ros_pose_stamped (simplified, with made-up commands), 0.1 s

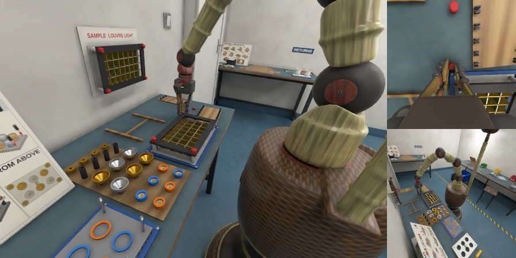R 583 -162 24, 0 0 -100, -99 -16 0, 16. Base. Camera 149 530 412, 41 -76 -50, -86 -50 7
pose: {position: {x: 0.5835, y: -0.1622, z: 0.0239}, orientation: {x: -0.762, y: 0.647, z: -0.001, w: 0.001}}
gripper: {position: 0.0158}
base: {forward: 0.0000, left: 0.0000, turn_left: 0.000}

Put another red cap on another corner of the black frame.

pose: {position: {x: 0.5833, y: -0.1624, z: 0.0327}, orientation: {x: -0.762, y: 0.647, z: -0.001, w: 0.001}}
gripper: {position: 0.0000}
base: {forward: 0.0002, left: 0.0001, turn_left: 0.000}
